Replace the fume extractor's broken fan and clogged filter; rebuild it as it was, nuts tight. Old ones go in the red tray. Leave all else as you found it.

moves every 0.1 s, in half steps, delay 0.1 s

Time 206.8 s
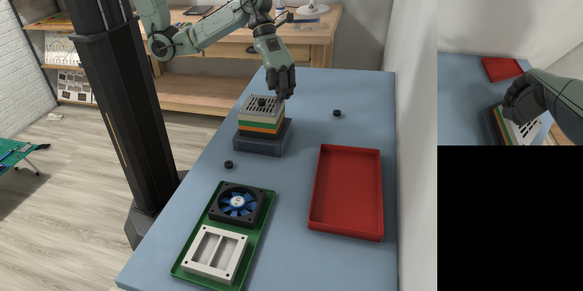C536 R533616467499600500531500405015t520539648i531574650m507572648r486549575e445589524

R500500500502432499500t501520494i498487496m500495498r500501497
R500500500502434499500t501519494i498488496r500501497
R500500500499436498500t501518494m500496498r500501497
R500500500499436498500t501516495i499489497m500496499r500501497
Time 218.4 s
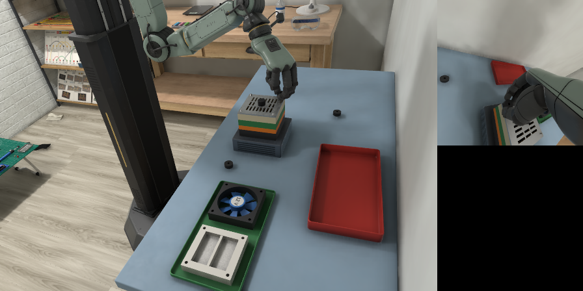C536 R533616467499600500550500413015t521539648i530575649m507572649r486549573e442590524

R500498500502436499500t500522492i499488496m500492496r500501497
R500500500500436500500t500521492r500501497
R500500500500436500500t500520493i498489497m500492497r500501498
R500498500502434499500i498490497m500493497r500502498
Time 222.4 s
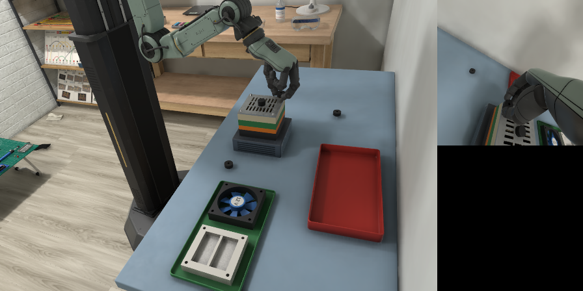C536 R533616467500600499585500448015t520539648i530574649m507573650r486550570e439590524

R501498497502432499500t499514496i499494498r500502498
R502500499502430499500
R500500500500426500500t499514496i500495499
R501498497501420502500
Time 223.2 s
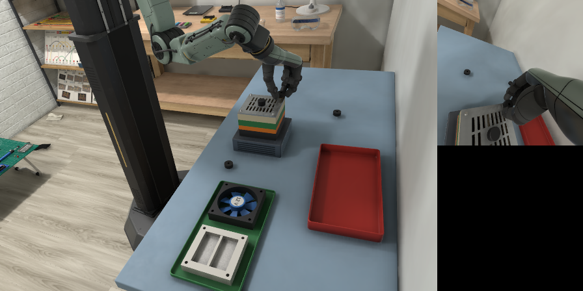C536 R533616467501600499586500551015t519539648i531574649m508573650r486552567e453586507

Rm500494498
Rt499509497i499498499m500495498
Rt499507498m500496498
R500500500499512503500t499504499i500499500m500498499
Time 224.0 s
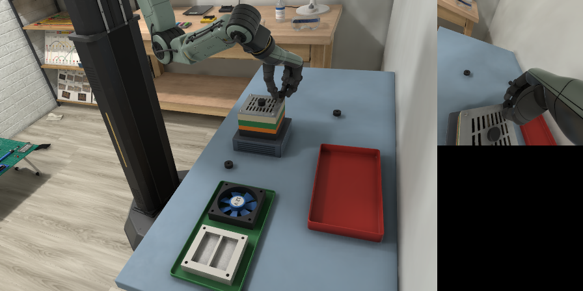C536 R533616467500600500592500539018t519537649i531575650m508574651r486552567e452586509

R499500503500578500500t501499500i500501500m500501499
R501500502500574500500t501496500i500504500m500504500
R501502502497570499500t501495500i500505500m500505500r500498505
R499502503497568499500i500503500m500504500r500497508
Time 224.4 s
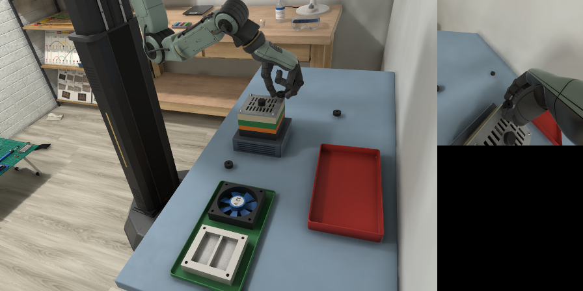C536 R533616467500600501598500482023t519535649i531577650m508577650r486552567e443589520

R499500503498566501500t500499500r500498509
R500500500498564501500r500499506
R502500499498564501500r500500504
R501502502500564500500
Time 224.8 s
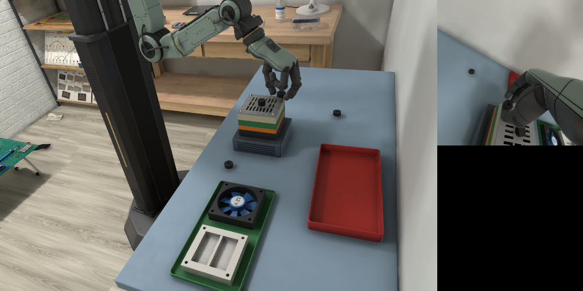C536 R533616467500600500577500436029t520532649i531580650m508581650r486549577e439590525

R501502502500566500500t500501500m500499500r500500502
R501500502498568501500t500505500i500497500m500495500
R501500502499572503500t500505500i500496500m500494500
R503500501501570502500t500505500i500496501m500494500
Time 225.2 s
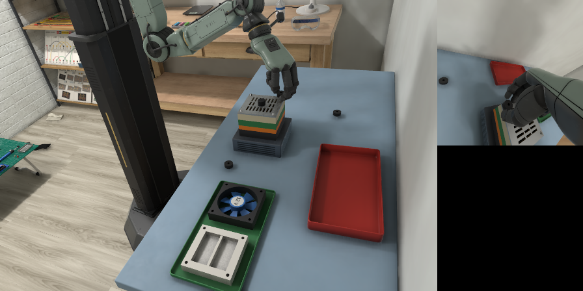C536 R533616467501600500536500407027t520534649i531580650m508579650r486549580e443589524

R503500501501560502500t500503500i500496500
R500500500499532503500t501504499i499499500m500498499
R500502500499490503500t502514496i499495498m500493497r500500497
R500502500501456502500t503522493i499492497m500490495r500500496
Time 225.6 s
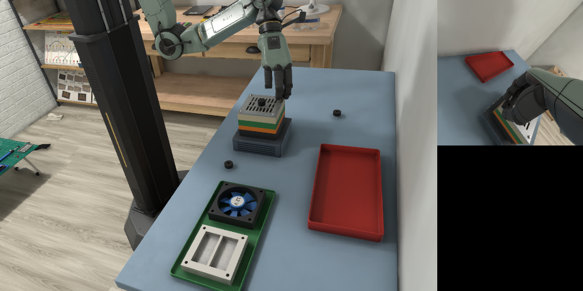C536 R534616467501600499496499400019t519536649i531575650m508575651r486549580e453588522

R497500499503436501500t502519494i499493498m500491496
R499500498502428499500t502519494i499492497m500491496r500500497
R499500498500430500500i499492498r500500497
R500500500499432498500m499492497r500500497
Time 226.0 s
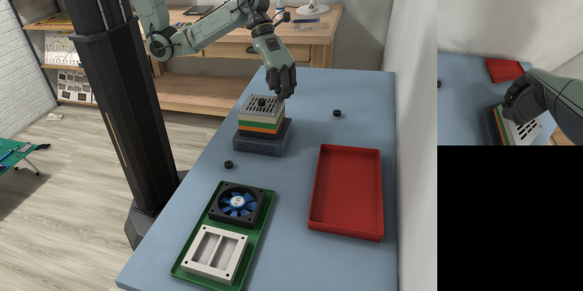C536 R533616467499600500538501407016t520538648i531575649m508573649r486549576e444589524

R500500500499434498500t500518495r500501497
R500500500500436500500t500517495r500501497
R500500500502436499500t500516495r500501497
R500500500502434499500t499514496i499493498m500493498r500501497
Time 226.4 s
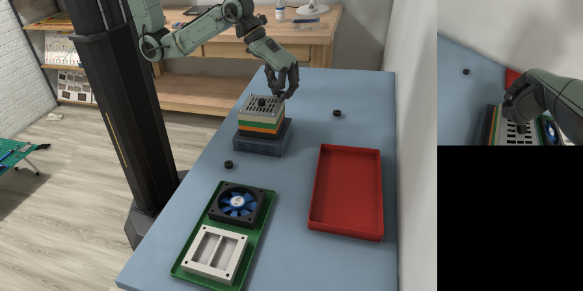C536 R533616467499600499578500438016t520539649i531575650m507573650r486550571e439590525

R500500500500434500500t499513496i499494498m500494498r500501497
R500500500500432500500t499512496r500501498
R500500500502430499500t499511497i499495499m500495498r500501499
R502500499502426499500
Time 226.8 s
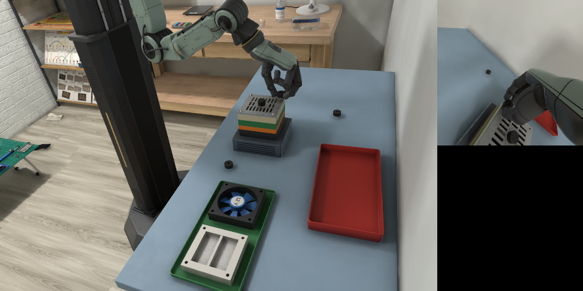C536 R533616467500600499599500484016t520538649i531575650m507573650r486551568e442589520

R500500500500420500500
R500500500501422502500t500507498i500497499m500497499
R502500499501432502500t500501500i500500499m500499500
R500500500501462502500t500499500i500501500m500501500
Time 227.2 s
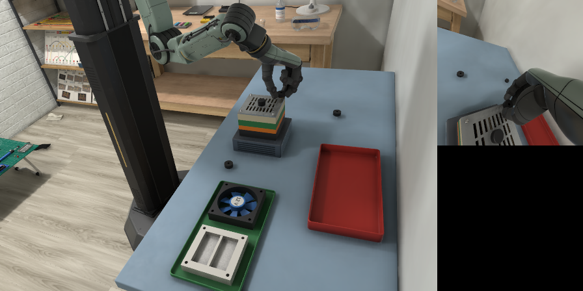C536 R533616467500600499591500541017t520538649i531575650m507573650r486552567e451586509

R500500500501510502500i500501500
R498500501500550500500i500501500m500502500
R497500502500574500500t500499500i500501500
R499500503500582500500t500496500i500505500m500505500
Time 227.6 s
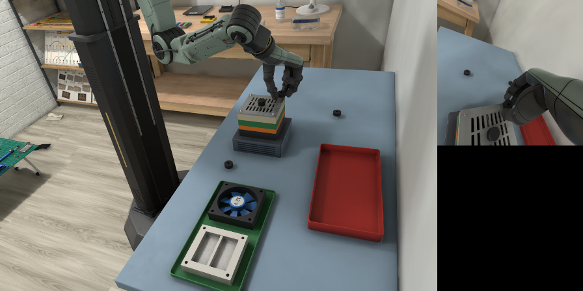C536 R533616466500600500592500540020t519536649i531576650m507575650r486552567e452586509

R501500502499578498500i500504500m500506499r500498505
R500500500497574499500i500502500r500499506
R500500500497572499500m501501500r500499506
R501498502497568499500r500499506
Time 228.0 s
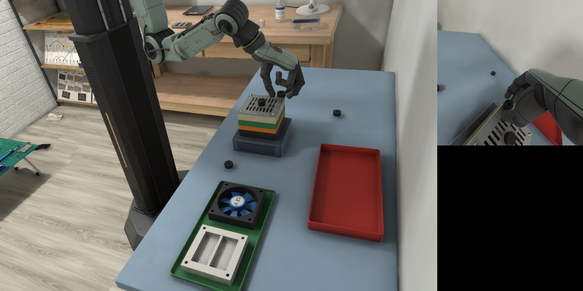C536 R533616467499600500598501483029t519532649i531580650m507581650r486550572e442589520

R501498502497566499500r500499506
R500500500500566500500r500499504
R502498499499566498500
R502498499497566499500
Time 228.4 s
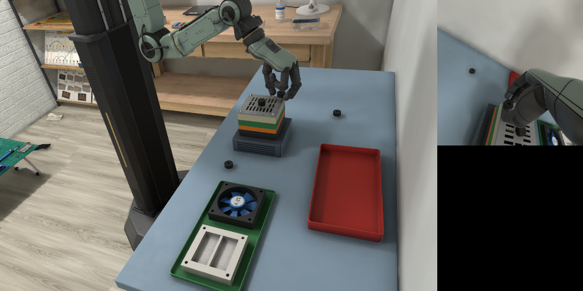C536 R533616467500600501577501437029t519532649i531580650m508581650r486549579e439590525

R501500502498566501500t500501500m500499500r500500501
R503500501498568501500t500505500i500496500m500496500
R503500501498572501500t500506500m500495500
R503498501501570502500t500505500i500495500m500495500
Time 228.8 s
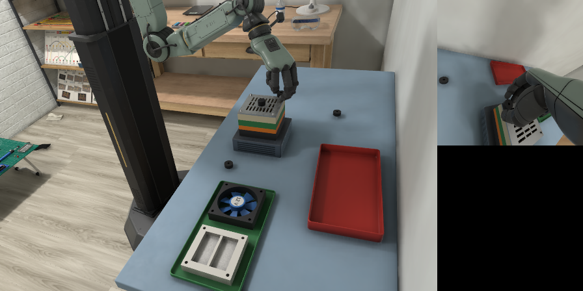C536 R533616467500600500536500407026t519534649i531579650m508579650r486549580e443589524

R502498499501560502500t500502499i500499500m500499499
R502498499499532503500t502513496i499494498m499494497r500500498
R500500500499490503500t503524492i498490497m499490496r500500496
R499498498500456500500t504528490i498488496m499488495
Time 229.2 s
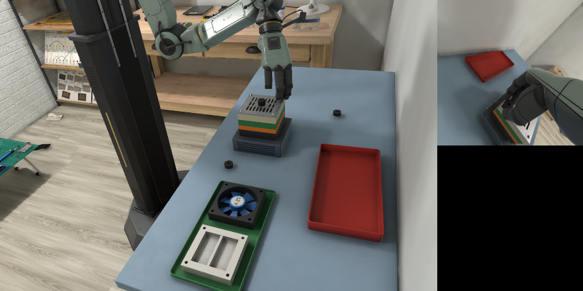C536 R534616467500600500496500400018t519538648i531575649m508575649r486549579e453588522

R497498499502436499500r500500496
R499498498500428500500i498488496m500489496r500500497
R499498498499430498500t502523491i498489496m500490496r500500497
R499498498499432498500t501521493i498490497m500492497r500501497
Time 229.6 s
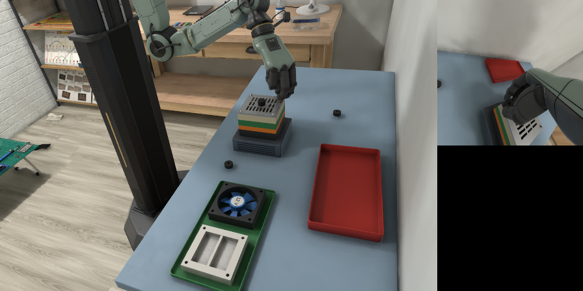C536 R533616467499600500538501407014t520540648i531574649m508573649r486549574e444589524

R499498498500432500500t500518494i499491497m500493497r500501497
R501498497502434499500t500517495i499492498r500501497
R501498497501436497500t500515495m500494498r500501497
R500498500501434497500i498493498
